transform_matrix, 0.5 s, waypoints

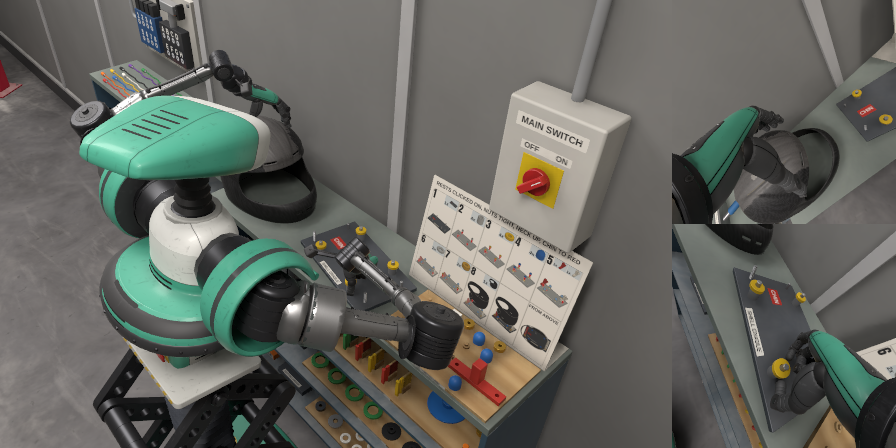R 436 -7 32, 0 0 -100, 81 59 0, 21, tips 16 22 106, 17 72 108, 7 44 71, -10 41 63, -21 40 56. L 464 379 311, -1 1 -100, -99 16 1, 96, tips 15 12 123, 21 -106 124, 4 -106 125, -13 -107 122, -28 -104 102. Base. Camera -300 -809 1095, 50 60 -62, 76 -65 0
right matrix: -0.591 0.807 -0.003 0.436 0.807 0.591 -0.002 -0.007 0.000 -0.003 -1.000 0.032; gripper: 0.021; thumb: 0.016 0.022 0.106; index: 0.017 0.072 0.108; middle: 0.007 0.044 0.071; ring: -0.010 0.041 0.063; little: -0.021 0.040 0.056
left matrix: -0.162 -0.987 -0.008 0.464 -0.987 0.162 0.006 0.379 -0.004 0.009 -1.000 0.311; gripper: 0.096; thumb: 0.015 0.012 0.123; index: 0.021 -0.106 0.124; middle: 0.004 -0.106 0.125; ring: -0.013 -0.107 0.122; little: -0.028 -0.104 0.102
base: 0.000 0.000 0.000

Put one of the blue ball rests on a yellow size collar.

right matrix: -0.591 0.807 -0.003 0.436 0.807 0.591 -0.002 -0.006 0.000 -0.003 -1.000 0.052; middle: 0.007 0.044 0.074; ring: -0.009 0.040 0.066; little: -0.022 0.040 0.059
left matrix: -0.162 -0.987 -0.008 0.464 -0.987 0.162 0.006 0.379 -0.005 0.009 -1.000 0.311
